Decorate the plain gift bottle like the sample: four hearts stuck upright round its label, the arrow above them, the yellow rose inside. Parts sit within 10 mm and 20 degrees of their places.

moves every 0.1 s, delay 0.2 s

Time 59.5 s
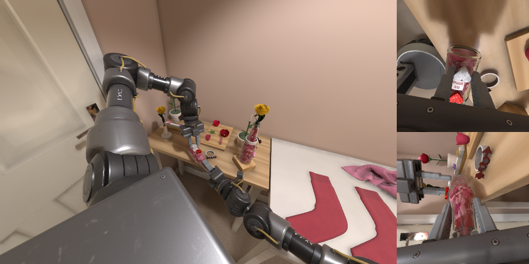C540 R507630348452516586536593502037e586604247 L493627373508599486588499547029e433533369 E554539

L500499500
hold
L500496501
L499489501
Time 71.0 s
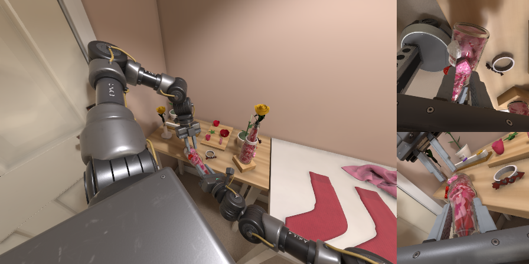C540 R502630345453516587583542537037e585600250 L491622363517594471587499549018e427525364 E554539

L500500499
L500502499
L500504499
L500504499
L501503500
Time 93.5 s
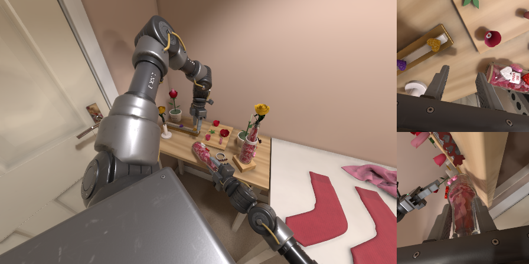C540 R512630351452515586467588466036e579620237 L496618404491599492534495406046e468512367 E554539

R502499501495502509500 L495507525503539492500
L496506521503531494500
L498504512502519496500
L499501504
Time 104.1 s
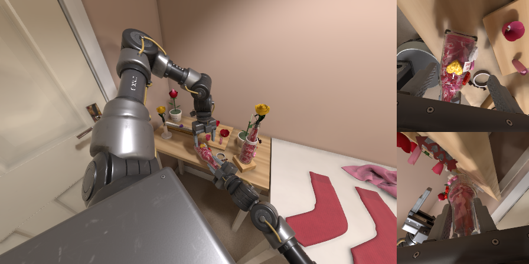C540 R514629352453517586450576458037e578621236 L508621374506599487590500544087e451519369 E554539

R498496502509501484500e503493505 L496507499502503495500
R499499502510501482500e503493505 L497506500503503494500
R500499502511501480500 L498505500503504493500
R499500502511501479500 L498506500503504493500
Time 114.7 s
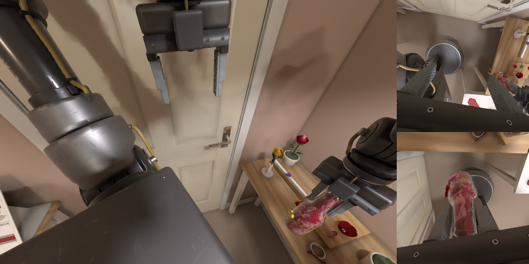C540 R580595286492599494547498412036e603509229 L496528309506599509598493518087e429475315 E554539

B505501576
B505501571
B504501566
B504500561
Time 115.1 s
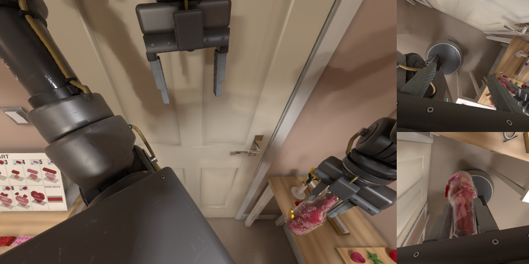C540 R580595286492600494547498412036e603509229 L496528309506599509598493518087e429475315 E554539

R500499499 L500500499 B504500555
B504500549
R501499499 L501500499 B503500542
B502500536
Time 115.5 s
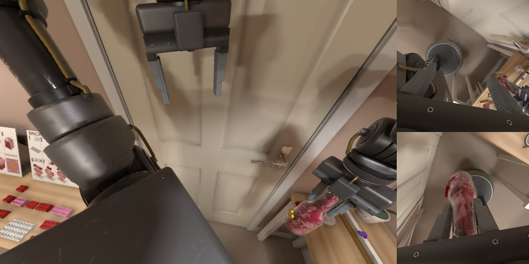C540 R580595286492600494547498412036e603509232 L496528309506599509598493518087e427475313 E554539

B502500528
B501500522
B501500513
R501500499 L502500500 B500500506
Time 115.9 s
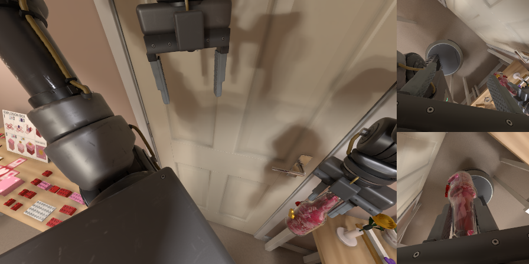C540 R580595286492600494547498412036e603509231 L496528308506599509598493518087e428475314 E554539

hold
hold
R500499499 L500499499
hold
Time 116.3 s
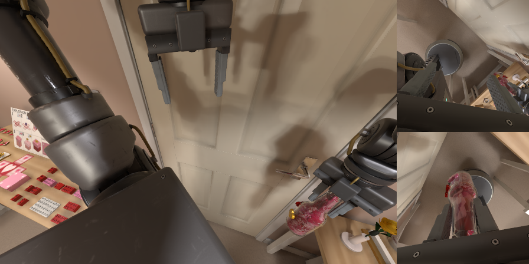C540 R580595286492600494547498412036e603509232 L496528309506599509598493518087e427474313 E554539

hold
hold
hold
E499500
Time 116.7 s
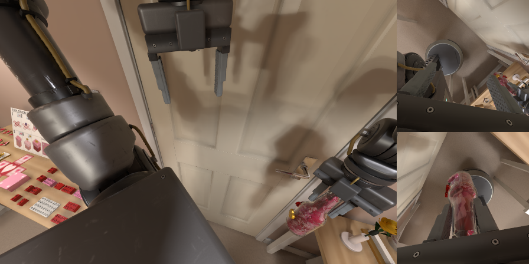C540 R580595286492600494547498412036e603509232 L496528309506599509598493518087e427474313 E554539

E487501
E464504
E432508
E399512
E371515
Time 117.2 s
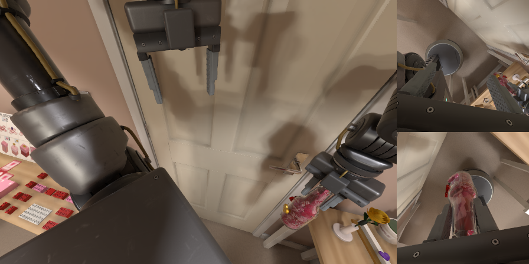C540 R576595292493600493554498416036e603509240 L490528308505599510597493525087e421474308 E550540

E351517
E340518
E341518
E352516
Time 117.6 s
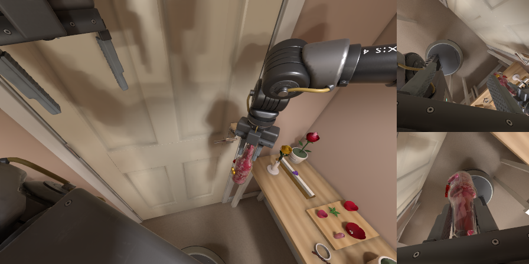C544 R533594323497600490589498454036e582508291 L451527293499599511571493570087e391473258 E519543

E372514
E401511
E436507
hold
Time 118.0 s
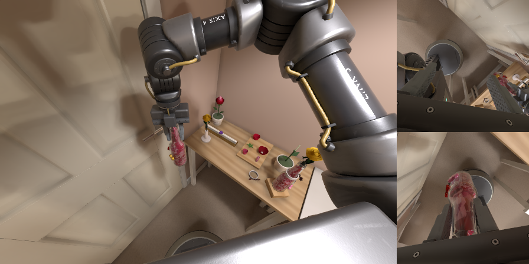C548 R472592326503600491599498514036e531506328 L422525255493599508518493598087e393471192 E484547

hold
hold
hold
hold
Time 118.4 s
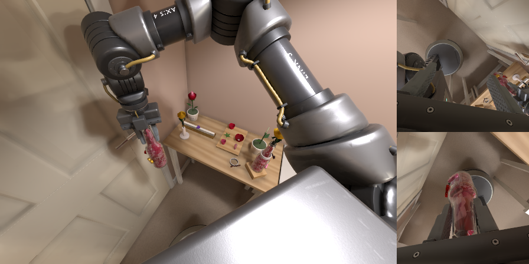C549 R457592320505600491596498529036e515506332 L419525242492599507502493600087e401471176 E475548

hold
R506504506500498500500
R513510513500495501500
R520516521499491501500
R524520526499487502500
R528524533500484502500
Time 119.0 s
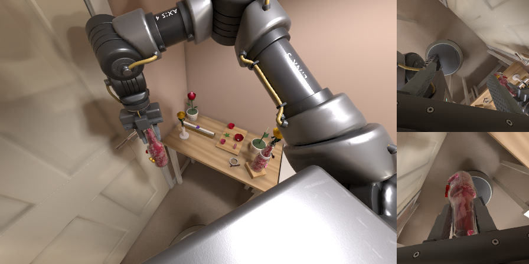C549 R459594323505600492595498532036e516507334 L419525242492599507501493600087e401471176 E475548

R530527536500481502500
R531528538500481501500
R531528540500481501500
R532528542501482501500e523512513
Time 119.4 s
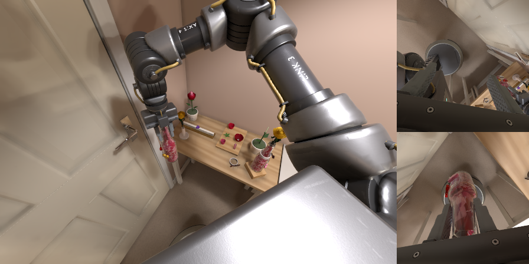C549 R469603334504600492586501551036e525511341 L419525242492599507501493600087e401471175 E475548

R532527542501483501500e522512511
R534527542501484501500e521512510
R533527541501484501500e521519512
R533526541501484500500e522524513
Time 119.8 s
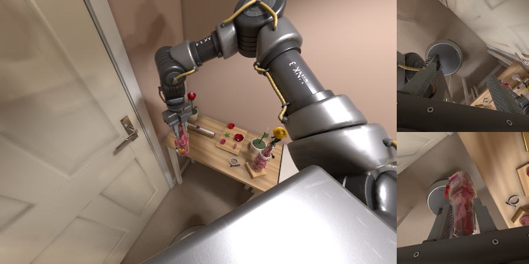C549 R481614350504600493572502570036e534517346 L419525242492599507501493600087e401471175 E475548

R533527540501484499500e523531514
R533528540501484499500e521532512
R531528537502484499500e518530510
R527527531502485499500e512525507
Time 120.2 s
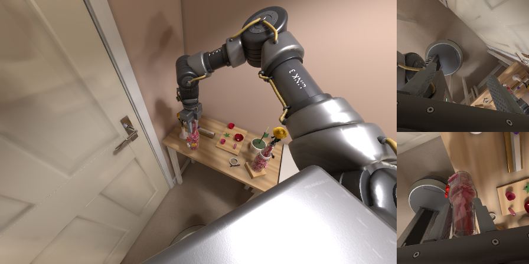C549 R494624366505600495555501583036e542526351 L419525242492599507501493600087e401471175 E475548

R520525523501486499500e509523505
R511523512501490499500e504522504
R504521505e501519503
R500517501e497511501
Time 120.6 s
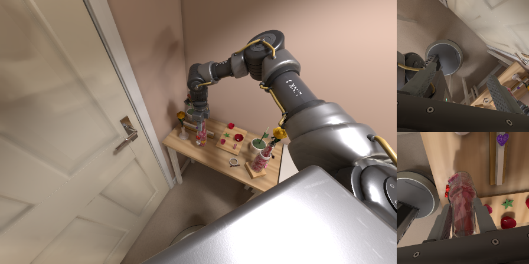C549 R504635378507600498537499593036e547537354 L419525242492599507501493600087e401471175 E475548

R500513500
R500508500
R500506499
hold
